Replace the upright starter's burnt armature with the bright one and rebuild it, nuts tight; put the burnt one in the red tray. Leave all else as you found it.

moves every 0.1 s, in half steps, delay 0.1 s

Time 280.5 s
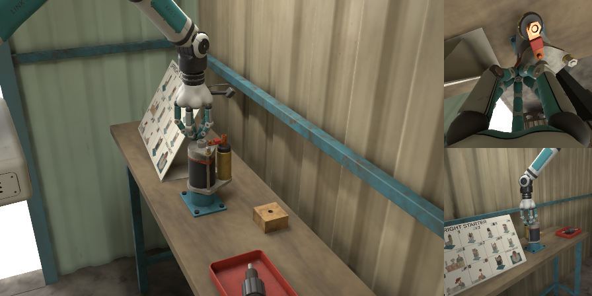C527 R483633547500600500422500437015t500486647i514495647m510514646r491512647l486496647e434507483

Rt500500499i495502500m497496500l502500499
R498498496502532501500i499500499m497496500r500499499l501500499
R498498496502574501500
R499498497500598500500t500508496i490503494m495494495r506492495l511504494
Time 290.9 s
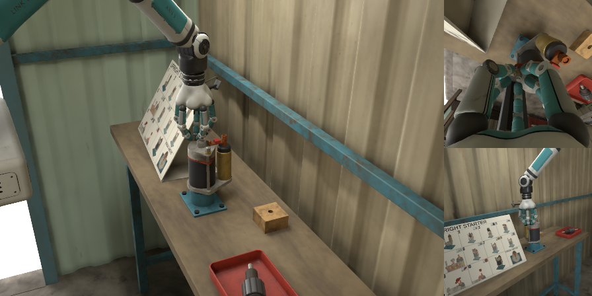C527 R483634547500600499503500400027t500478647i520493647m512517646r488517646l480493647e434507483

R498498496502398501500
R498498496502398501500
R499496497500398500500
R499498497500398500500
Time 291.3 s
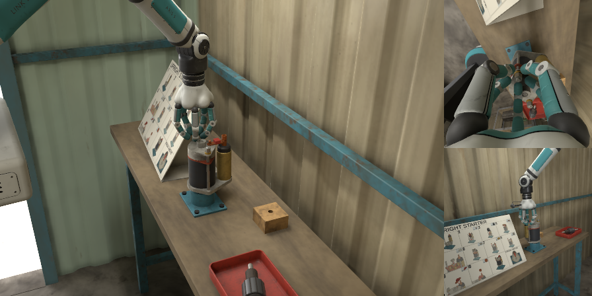C527 R483634547500600500572500431027t500478647i520493647m513518647r488517646l480493647e434507483

R499498497500398500500
R500498496500398500500
R499498497502398501500
R499498497502400501500
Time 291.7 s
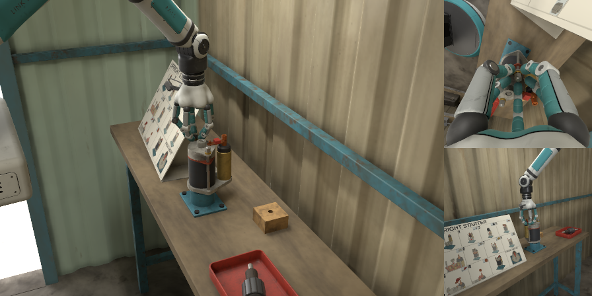C527 R483634547500600499600500502027t500478647i520493647m513518647r488517646l480493647e434507483

R499498497500400500500i499500500m500499500
R499498497500398500500t500504500i496501500m498497500r502497500l504501500
R499498497500398500500t500505500i495502500m497496500r502496500l505502500
R500498496500422500500t500505500i495502500m497496500r503496500l504502500
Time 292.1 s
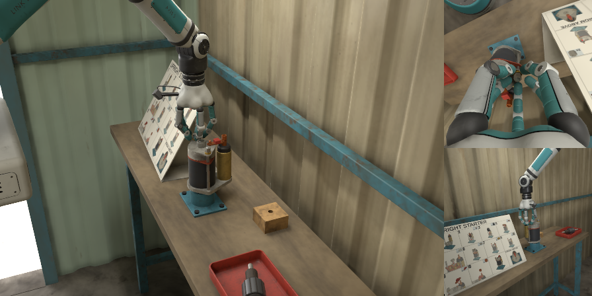C527 R483634547500600500571500571024t500480647i519494647m512516647r488516647l482493647e434507483

R499498497500462500500t500505500i494502500m497496500r503496500l505502500
R498496496t500505500i494502500m497495500r503496500l505502500
Rt500505500i494502500m496495500r503496500l505502500
Rt500505500m496495500r503496500l505502500
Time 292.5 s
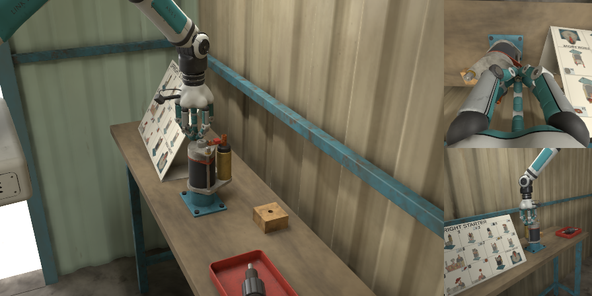C527 R483634547500600499550500587013t500486647i513496648m509512647r491512647l487496647e434507483

R499498497t500505497i492503495m495494496r504494496l507502496
R499500497500528500500t500512492i481506487m489485487r511485488l518506488
R499500497500568500500t500519486i472509478m483477478r517477479l527509478
R499496497501594498500t500520486i471510476m482476477r517476478l528509477
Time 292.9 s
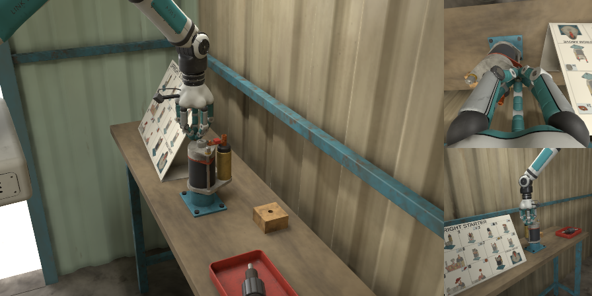C527 R483634547500600499563501578009t500489646i511496647m509510647r492510646l489497647e434507483

R499496497501602498500m480478478r516477479l527507479
R500494500501602498500i475515479m476483480r514476480l526503481
R502494501500602500500t500518488i476517479m473488481r511474480l526499482
R502494501501602498500i477519479m472490482r509472480l527494482
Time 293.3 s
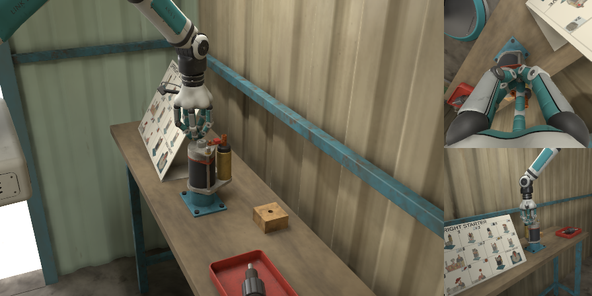C527 R483634546500600499599500513008t500490645i507492646m513501644r499513645l490503644e434507483

R503492499501602498500i475514479m472494484r508471479l529491480
R503492499503602499500m473498487r507471480l530489480
R503492499503602499500m472499487l529487481
R502492497501604498500m471500487r506471480l530485480
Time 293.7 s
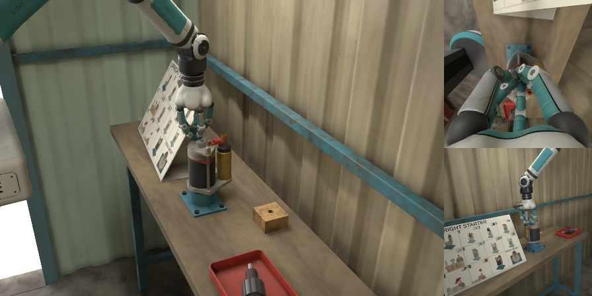C527 R482634547500600500581500441007t500490645i508490646m512498642r500513645l490504644e434508484

R502492497501604498500m479489484r502473483l529488481
R502492497501604498500t500514491i480511485m487490488r504480487l524494485
R502492497501604498500t500505497i494505496m494498497r500494497l508498496
R503492499501598498500t500501499i500502500m499500500r496501502l499500500
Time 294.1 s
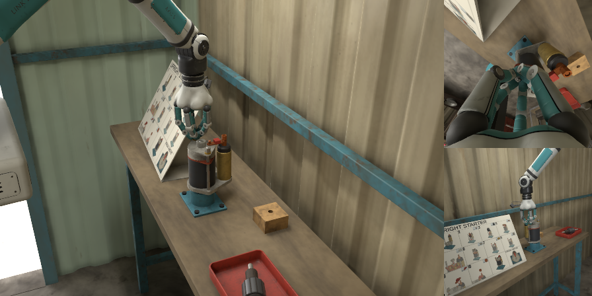C527 R482634547500600499516499401010t500488646i507488646m514497642r506512642l491505644e434507483

R504494498501564498500t500501499i501502500m498502501r495502503
R500494496500524500500t500501499i500501499m499502500r495501502l498498501
Rt500500499i499502499m500502500r497501501
Rt500499499i500501498m501502499r497502500l498497500
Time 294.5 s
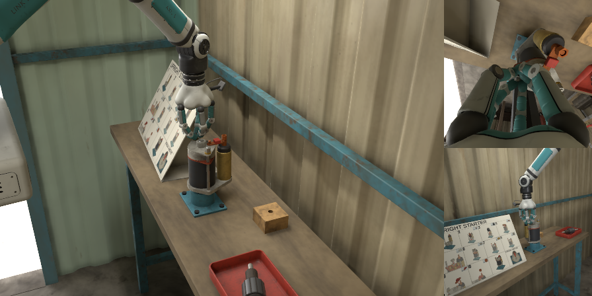C527 R483633547500600500478500402012t500486647i512487647m514499643r501514645l487505645e434507483

Rt500495499i506502499m502508501r493504501l493494500
Rt500493500i507502499m501512502r490504501l490492501
Ri505502500m499513503r490502502l493490502
Ri504504500m498510502r493501501l497494501
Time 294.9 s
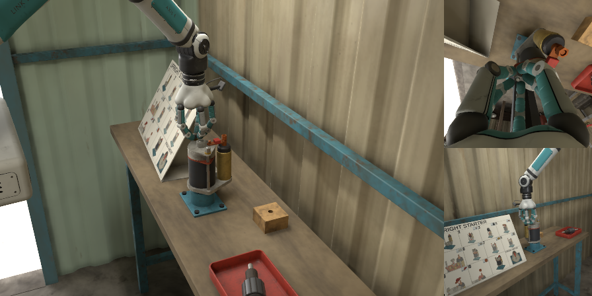C527 R483633547500600499478499402020t500481646i517489646m515508644r493517645l480499645e434507483

R499496497502484501500m498506502r496500501l500496501
R499494497502464501500i502504500m499504501
R499490497501454498500
R499488497501452498500r499500500
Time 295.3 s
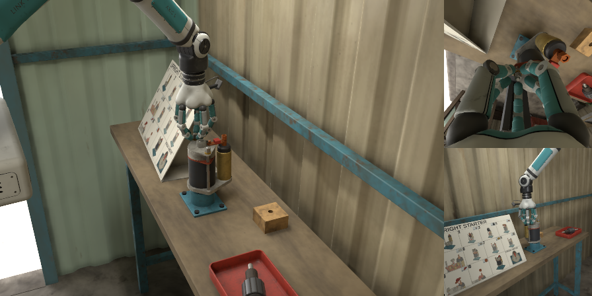C527 R483633547499600500495500400026t500479646i520493646m513516647r488517647l479493647e434507483

R498488496500452500500
R499490497500454500500
R499488497500454500500
R499488497500452500500
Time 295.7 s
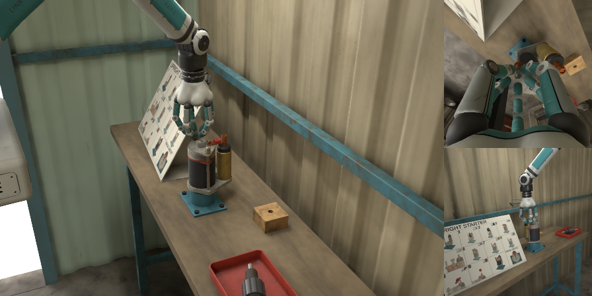C527 R483631547500600500531500405027t500479646i520494646m513517647r487517647l479493647e433506483

R499488497500452500500
R498488496500450500500
R501486491500436500500
R504484486500420500500
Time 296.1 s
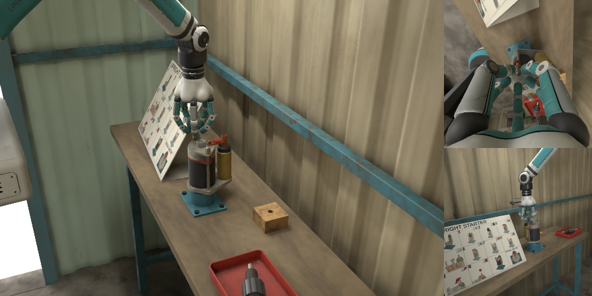C527 R483629547500600500565500424027t500479646i520494646m513517647r487517647l479493647e433505482

R509484477500408500500
R511486471500404500500
R512490465500402500500
R514492462500402500500
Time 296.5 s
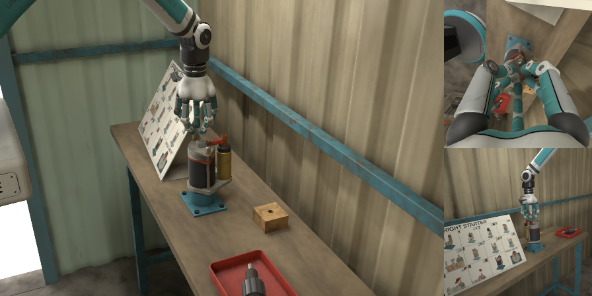C527 R485626542500600500599500484027t500479646i520494646m513517647r487517647l479493647e433502479

R516496458500402500500
R516498458500402500500
R515500460500402500500
R513502463500402500500
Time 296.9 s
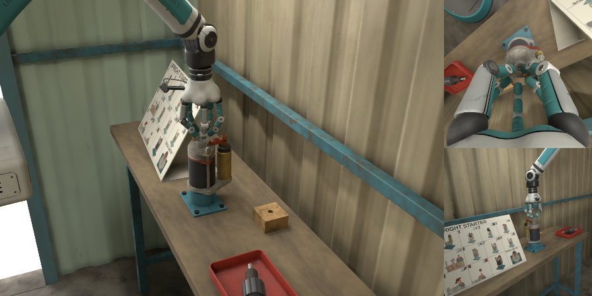C527 R489626533500600500583500555027t500479646i520494646m513517647r487517647l479493647e434499475

R513506463498402499500
R512506470498402499500
R509508475500402500500
R504510482500410500500
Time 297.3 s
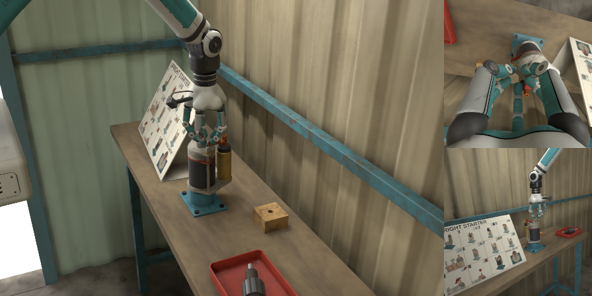C527 R492627527500600500524500597027t500479646i520494646m513517647r487517647l479493647e436498472

R503510488500422500500
R500508493500440500500
R499504497500456500500
R499502497500462500500
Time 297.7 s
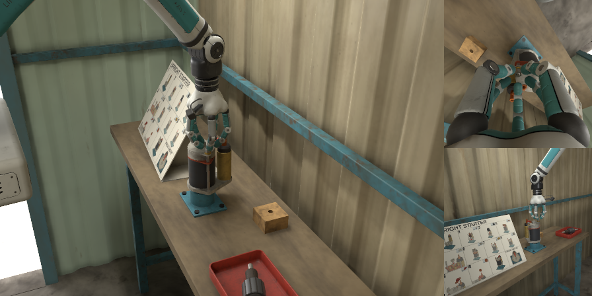C527 R492630525500600500471500596027t500479646i520494646m513517647r487517647l479493647e437499472

R499502497500464500500
R499504497500464500500
R499504497500464500500
R499502497501466498500
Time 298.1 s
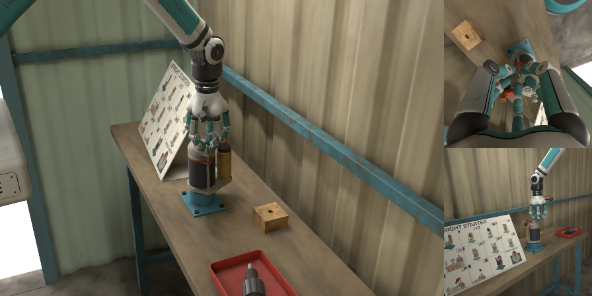C527 R492631525500600500445500584027t500479646i520494646m513517647r487517647l479493647e438500472

R498502496501466498500
R498502496500464500500
R499504497500464500500
R501504498500466500500
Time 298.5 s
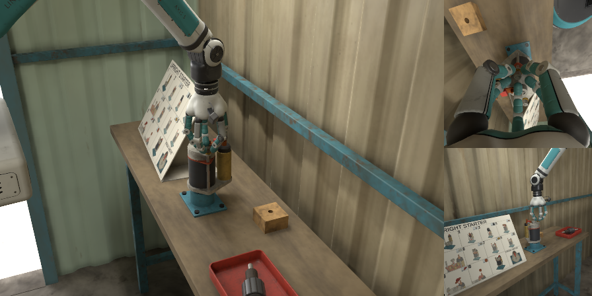C527 R492632525500600500425500566027t500479646i520494646m513517647r487517647l479493647e438500473

R499502497500466500500
R498502496500466500500
R498502496500466500500
R499500497500468500500
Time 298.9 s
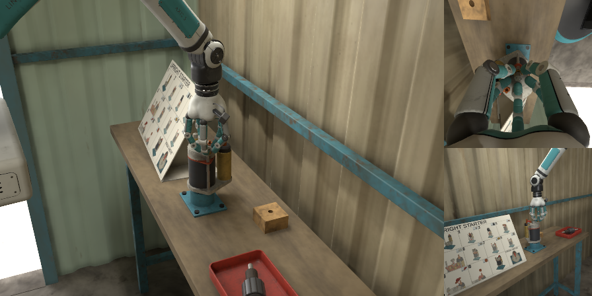C527 R492633525500600500410500544027t500479646i520494646m513517647r487517647l479493647e438501473

R499500497500470500500i499500500m499499500r501499500l501500500
R499502497500478500500t500504500i496501500m497496500r503497500l504501500
Rr503496500l505502500
Rt500504500i495501500m497496500r503496500l505502500
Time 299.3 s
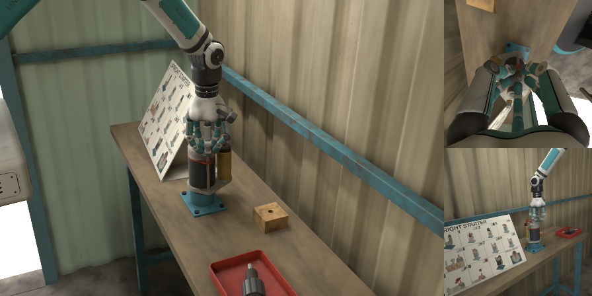C527 R492634525500600499404500526023t500481646i519494647m511516647r489516647l481494647e438501473

Rt500504500i495501500m497496500r503496500l505502500
Rt500504501i495502500m497496500r503496500l505502500
Rt500504501i495502500m497495500r503495500l505502500
Rt500505500i495502500m499499500r501499500l506502500
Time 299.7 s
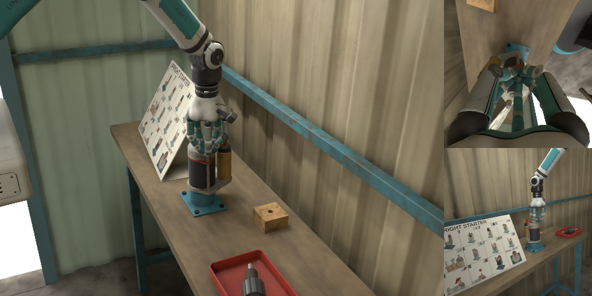C527 R492634525500600499404500526013t500486647i513495647m509512647r492512647l487496647e438501473

R499498497502506501500t500506499i499500499l501500499
R499500497502540501500t500508495i489504493m492490493r507490493l511503493
R498500496500578500500t500515490i479507485m485480484r514480485l521507485
R498498496500596500500t500520485i471510477m480473475r519474476l529509477
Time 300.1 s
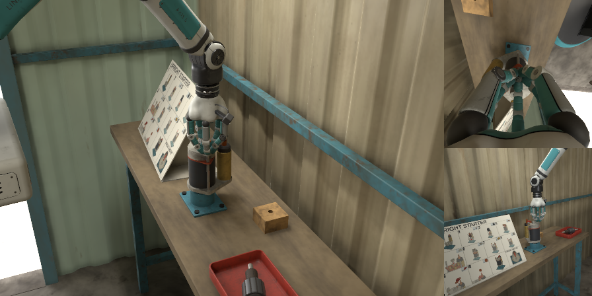C527 R492634525500600500411499546010t500489647i512496647m509511648r493511647l489497647e439501473

R498496496500602500500i472510478m480474476r518475477l528509478
R498496496500602500500r517477478l527509479
R498494496500602500500t500519487i474512479m480476477
R498494499500602500500
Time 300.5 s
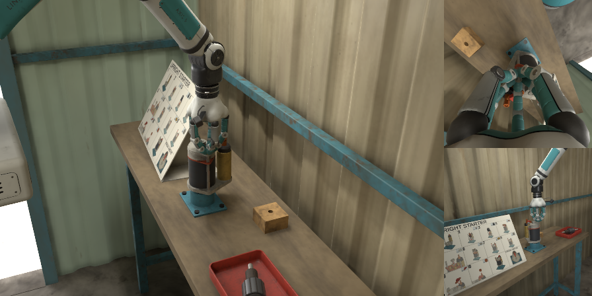C527 R492634525500600500468500595008t500489646i510494646m509510647r493509646l490497646e439501473

R498494499500602500500
R498494499500602500500
R498494499500602500500
R498494499500602500500
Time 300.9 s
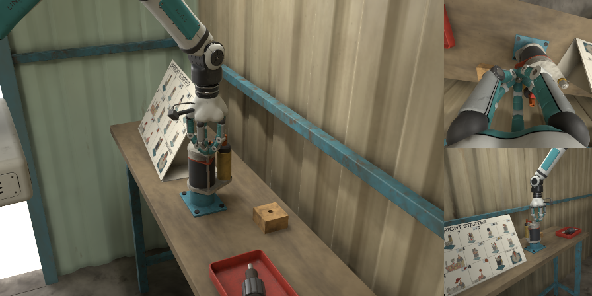C527 R492634525500600500543500590008t500489646i510494646m509510647r493509646l490497646e439501473

R498494499500602500500i475514479m479476477r518477479
R498494499500602500500
R501494498501602498500
R501494498501602498500
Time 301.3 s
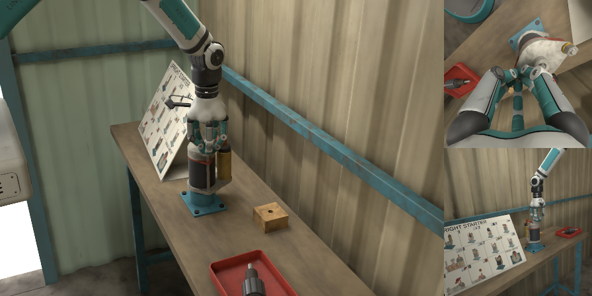C527 R492634525500600500594500534008t500489646i510495646m508510647r493509646l490497646e438501473

R501494498500602500500i475515479l527507480
R501494498500602500500
R500494500500602500500i475517479m482474476r516476479l526505480
R502494501501604498500
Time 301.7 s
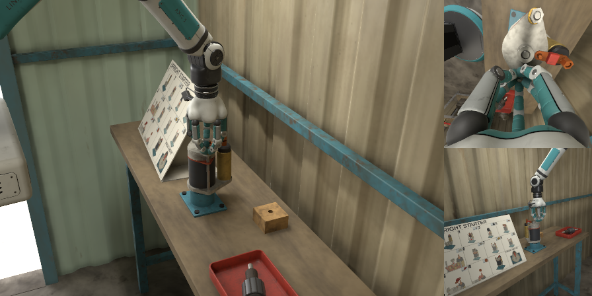C527 R492634525500600499591500459007t500489646i510492646m506511647r497511646l491500645e438501473

R503494499501604498500i477521479r511474480l525501482
R503494499501602498500i479524479r508473480l526497482
R501494498500602500500i479525479m478476476r506472481l528493482
R499494497502602501500i480525479m476479477r505472481l529489481
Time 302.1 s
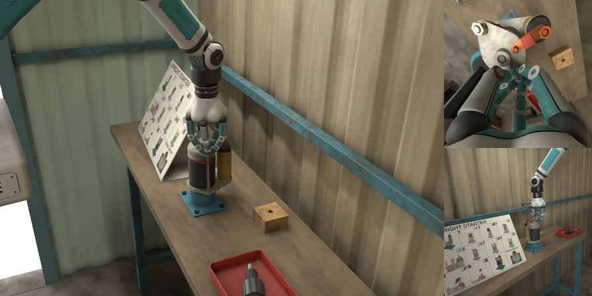C527 R492634525500600499537499407007t500489646i508493645m511505645r501512645l489506645e438501473

R500494496501604498500t500516490i482519484m481485484r504476485l526489485
R499494494500604500500t500506496i493506495m493497496r502491495l511496495
R496494495500598500500t500499500i501500501m501505502r498500501l500497501
R495494497500564500500i502501501m501506503r496501502
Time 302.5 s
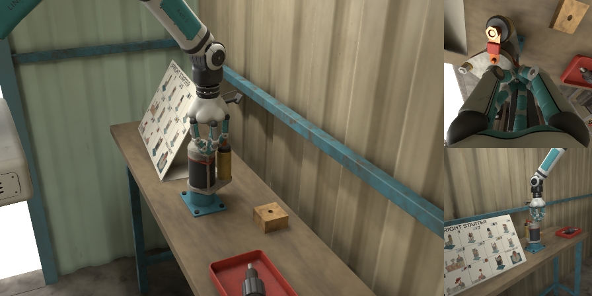C527 R493634525499600500461500408008t500488646i506490645m511499643r504512644l489510644e439501473

R495494497500524500500t500499500i503502500m500506502r496501501l499496501
Rm500503500r497501500l499497500
Rt500498499i504502499m500503499r497502499l497498499
Rt500494499i508501500m502508500r493504500l493494500
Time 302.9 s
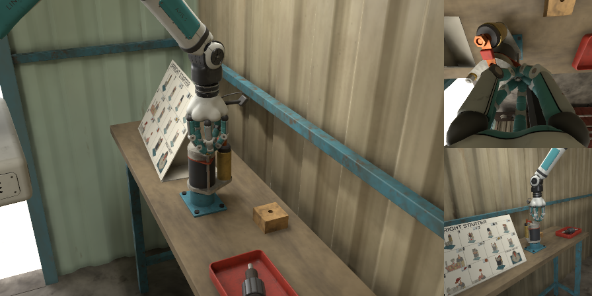C527 R492633525500600500444500417012t500486647i510491645m513505646r500514645l487506645e438501473

Rt500491500i512502501m502509501r490504501l489492501
R499498497t500494500m501509501r491503501l494490501
Ri505501501m499506501r493501501l497493501
R499498497501490498500r496500501
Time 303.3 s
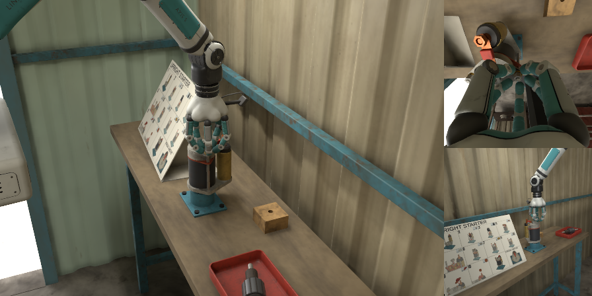C527 R492634525499600500444500417025t500478646i521493646m514515646r491518646l479497645e439501473

R499496497501470498500t500500501l500498501
R499492497500456500500
R499492497500454500500i499500500m500501500
R499492497500454500500
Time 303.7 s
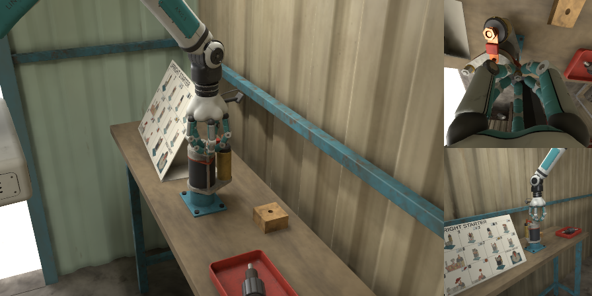C527 R492633525500600500465500406027t500478647i521493646m513516646r488518647l479494646e438501473

R498492496500454500500
R499490497500454500500
R499490497500454500500
R499490497500454500500
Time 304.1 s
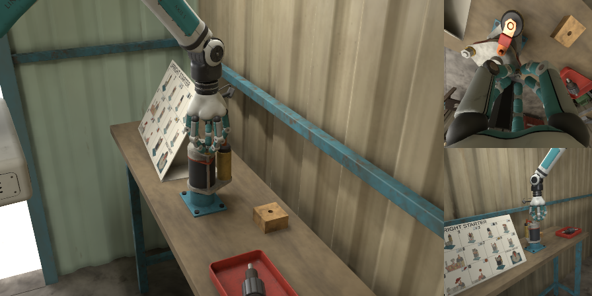C527 R492632525500600500500500400027t500478647i520493646m513517646r488518647l479494647e438500473

R499490497500454500500
R499490497502454501500
R499490497502452501500
R499490497500450500500
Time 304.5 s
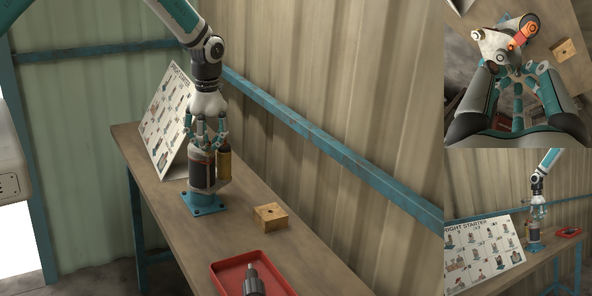C527 R492630525500600500535500406027t500478647i520493646m513517646r488518647l479494647e437499472

R499490497500446500500
R500488500500434500500
R504486505500416500500
R508484510500402500500
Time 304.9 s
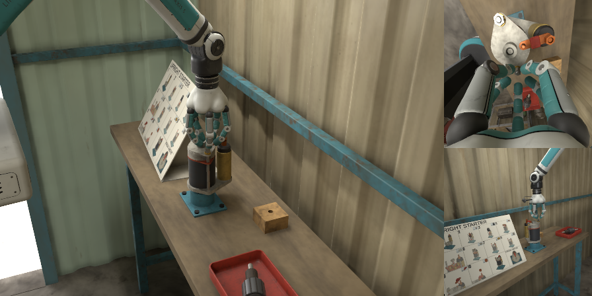C527 R493628526500600500574500433027t500478647i520493646m513517646r488518647l479494647e437498472

R509486512500396500500
R512488519500394500500
R514488523500394500500
R516490524500396500500
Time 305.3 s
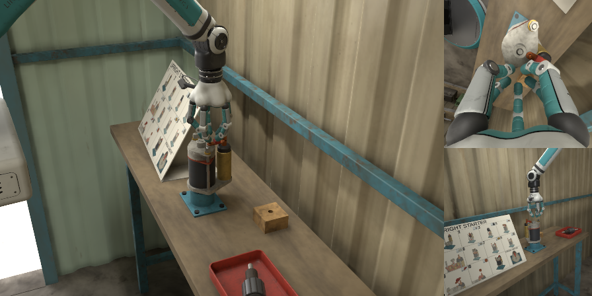C527 R495625530500600500600500505027t500478647i520493646m513517646r488518647l479494647e437500473

R517492525500396500500
R517494525500394500500
R517494525502394501500
R514498523500394500500
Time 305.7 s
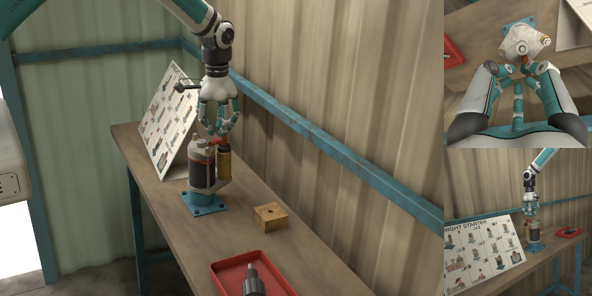C527 R499624536500600500566500575027t500478647i520493646m513517646r488518647l479494647e439504475

R515500521501394498500
R512502519500394500500
R509504515500394500500
R506506509500400500500
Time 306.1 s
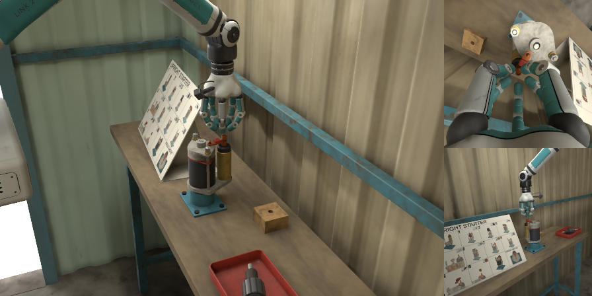C527 R502625541500600499491501600027t500478647i520493646m513517646r488518647l479494647e441508478

R504506505502408501500
R502506501503424499500
R501504498501444498500
R499502497500458500500
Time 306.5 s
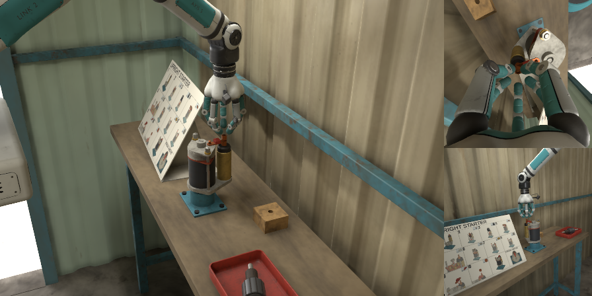C527 R503627543500600500434500575027t500478647i520493646m513517646r488518647l479494647e442511479

R499502497500464500500
R499502497500464500500
R498502496500464500500
R498502496500466500500
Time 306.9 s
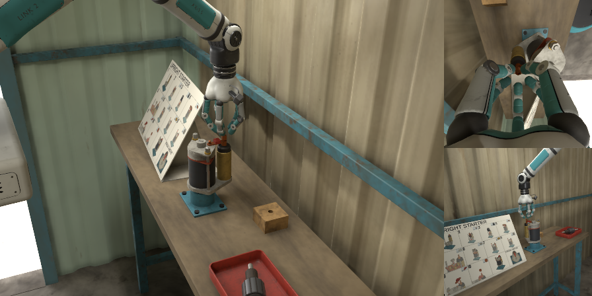C527 R503627543500600500415500553027t500478647i520493646m513517646r488518647l479494647e442512480

R499502497500466500500
R499502497500466500500
R499500497501466498500
R498500496501466498500
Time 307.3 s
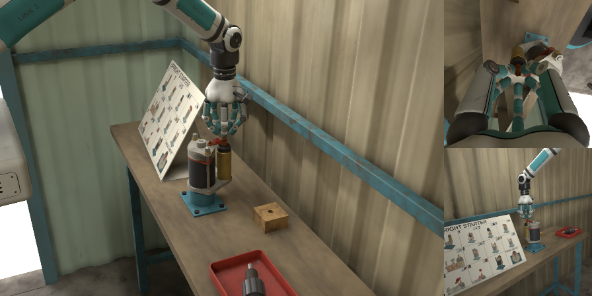C527 R503628543500600500404500529027t500478647i520493646m513517646r488518647l479494647e442513480

R498500496500466500500
R499502497502464501500
R499502497502464501500
R499502497500466500500
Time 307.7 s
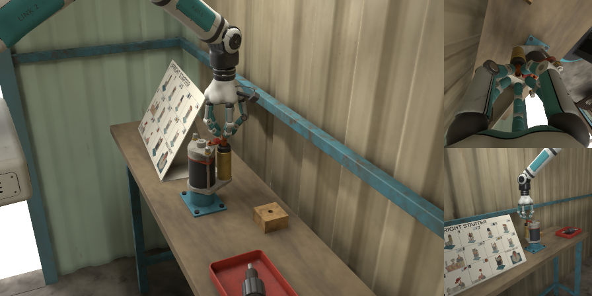C527 R503629543500600500400500502027t500478647i520493646m513517646r488518647l479494647e442513480

R499502497500466500500
R499502497500466500500
R499500497500466500500
R499500497500468500500
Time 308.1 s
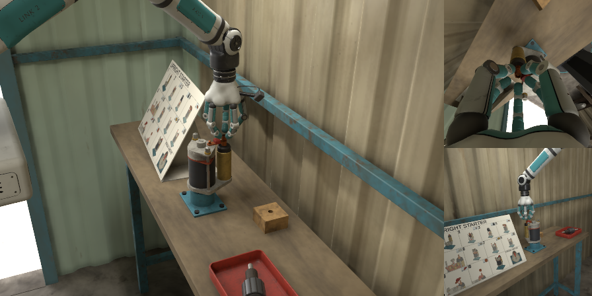C527 R503630543500600500403500476027t500478647i520493646m513517646r488518647l479494647e443513480

R499498497501468498500
R499498497501468498500
R498498496500470500500
R498500496500476500500t500504500i497501500m498498500r502497500l503501500
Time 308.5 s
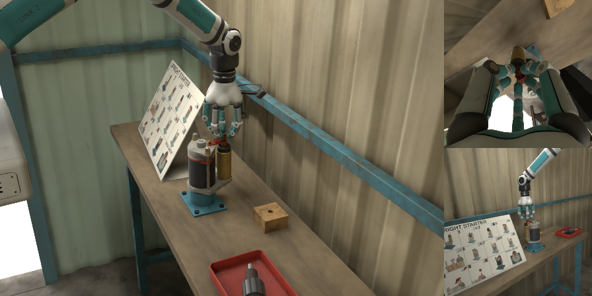C527 R503630543500600500412500453027t500478647i520493646m513517646r488518647l479494647e442513480

Rt500506500i496502500m497497500r503496500l505501500
Ri496502500m497496500r503495500l505501500
Rt500506500i496502500m497496500r503495500l505501500
Rt500506500i496501500m497496500r503495500l505501500
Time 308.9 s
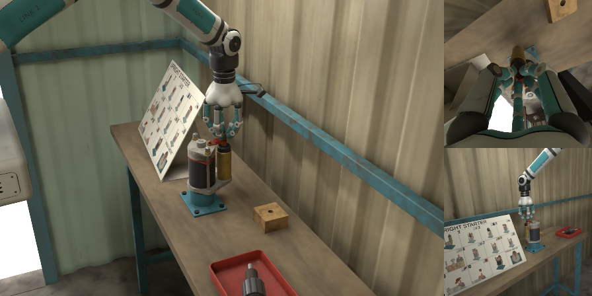C527 R503631543500600500416500446018t500484647i517495646m510514647r490514647l483495647e442513480

Rt500506500i495501500m497496500r503495500l505502500
Rt500506500i495501500m497496500r504495500l505502500
Rt500501499i495502500m497496500r501498499l506502499
R498502496i495502500m497495500r501499499l506502500
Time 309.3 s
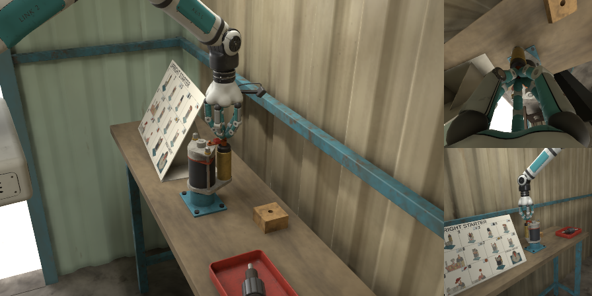C527 R503630543500600500416500446008t500489648i513496647m507510647r493510648l488496648e442513480

R498512496i494502499m496495499l507502500
R499514497t500505498i495502497m497496497r504495497l505501497
Rt500508496i491503493m494492493r507490494l510503492
R499514497499522502500
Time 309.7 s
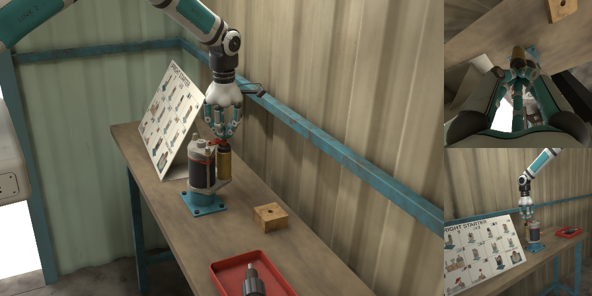C527 R503631543501600500416501446008t500489647i511496648m507509648r493510647l489497649e443514481

R498514496499564502500i491503495r506492495l510503494
R499514494500594500500m494494496l508501496
R499514494500606500500
R498514496500606500500
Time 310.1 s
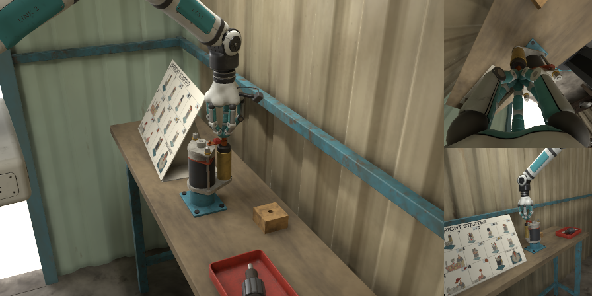C527 R503631543500600500400500494004t500491646i509499645m507507646r494509647l490498646e443514481

R498514496500606500500
R498514496500606500500
R498514496500606500500
R498514496502606501500
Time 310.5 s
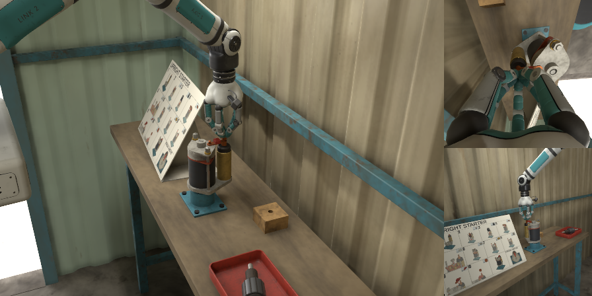C527 R503630543501600500426500567004t500490646i509498646m506507646r494509647l490497646e443514481

R498514496502606501500
R499516494499606502500
R498516496499606502500
R498516496500606500500
